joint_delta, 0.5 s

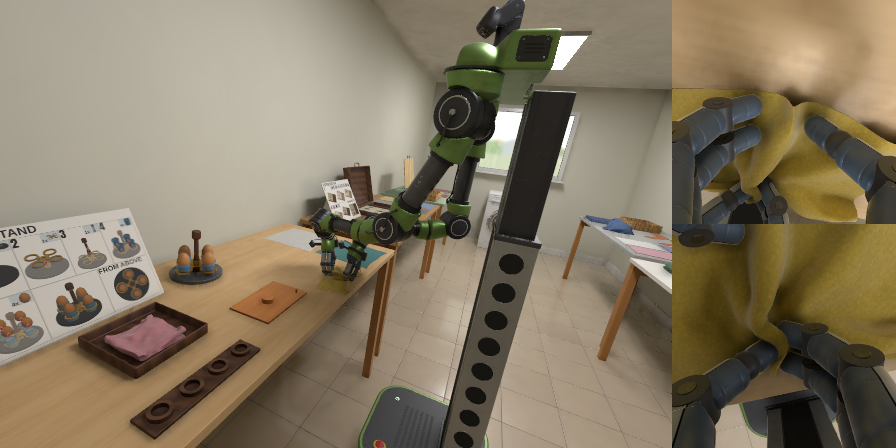R joints -30 -7 98 25 -65 117, 416 -8 839, 16 -11 -98, -11 -99 9, 0, tips 0 -11 146, 12 3 147, -12 2 147. L joints -21 19 66 37 -78 116, 509 -16 838, -20 5 -98, 11 -99 -7, 29, tips 0 23 145, 12 -23 146, -12 -23 147. Torso joints 728. Base. Camera 2 1130 1381, 39 -88 -26, -90 -43 11

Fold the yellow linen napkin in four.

R500500497501501500500t500525487i500480489m500480490 L492512481484486477484t500493501i500509500m500510500 B500500500
